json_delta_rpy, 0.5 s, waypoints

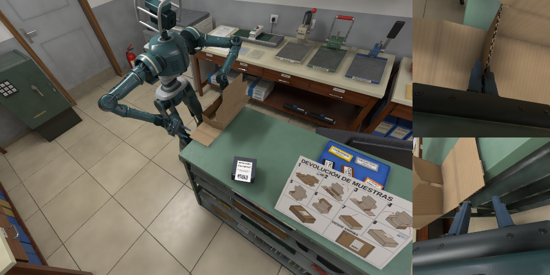R 350 -285 855, 71 39 -58, -1 -82 -57, 40. L 468 105 871, 46 -1 -89, -1 -100 1, 2. Base. Camera 1018 -816 1786, -44 47 -76, 80 59 -10

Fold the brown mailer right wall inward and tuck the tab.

{"right": {"position": {"x": 43.0, "y": 0.8, "z": -35.0}, "rotation": {"roll": -0.1, "pitch": 0.1, "yaw": 0.8}}, "left": {"position": {"x": -1.0, "y": 2.5, "z": -7.2}, "rotation": {"roll": 0.2, "pitch": -0.5, "yaw": -0.1}, "grip": 0.00}, "base": {"forward": 0.2, "left": 0.0, "turn_left": 0.0}}
